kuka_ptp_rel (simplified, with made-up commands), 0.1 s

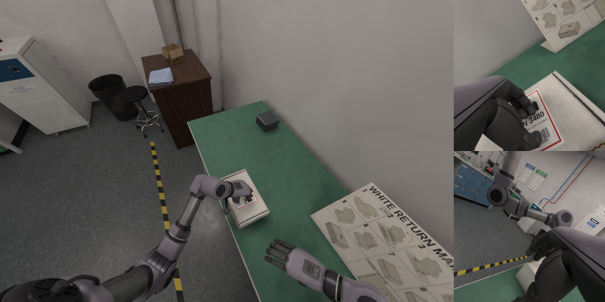R joints -11 29 120 -97 83 113, 291 -131 1023, 3 34 -94, 8 94 34, 74, tips 16 3 125, 25 91 126, 5 92 125, -15 91 122, -37 91 109. L joints 6 -1 103 -153 80 143, 462 66 940, -2 -9 -100, -76 65 -5, 28, tips 15 -27 123, 22 -68 125, 5 -71 124, -13 -72 122, -33 -72 109. Torso joints 545. Base. Camera 226 32 1649, 52 25 -81, 44 -90 0

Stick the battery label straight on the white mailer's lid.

R: PTP_REL {A1 0.09, A2 -0.01, A3 -0.07, A4 0.00, A5 0.03, A6 -0.02}
R: GRIP(73.3)
L: PTP_REL {A1 0.63, A2 0.21, A3 1.45, A4 0.08, A5 1.79, A6 1.01}
L: GRIP(26.2)
L: SET_index({index_x -0.2, index_y -1.6, index_z -0.1})
L: SET_middle({middle_x 0.0, middle_y -0.9, middle_z 0.6})
L: SET_little({little_x -0.4, little_y -1.2, little_z 0.0})
